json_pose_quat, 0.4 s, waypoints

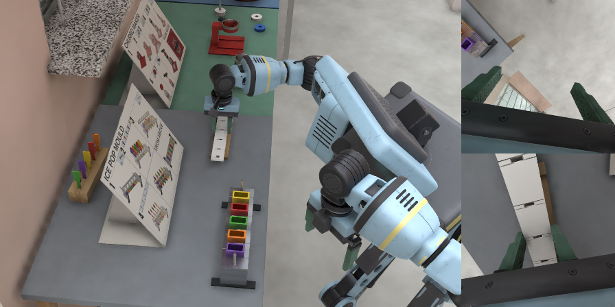R 218 -665 55, 0 1 -100, 78 -62 0, 40. L 426 70 365, 0 0 -100, 0 100 0, 110. Base. Camera 1026 578 1316, -41 -61 -68, -84 55 2
{"right": {"position": [0.218, -0.665, 0.055], "rotation": [0.003, -0.900, -0.436, -0.002], "gripper": 0.040}, "left": {"position": [0.426, 0.070, 0.365], "rotation": [0.000, 0.000, 1.000, 0.000], "gripper": 0.110}, "base": [0.000, 0.000, 0.000]}

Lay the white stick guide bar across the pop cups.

{"right": {"position": [0.292, -0.539, 0.109], "rotation": [0.001, -0.900, -0.436, 0.000], "gripper": 0.031}, "left": {"position": [0.426, 0.071, 0.364]}}
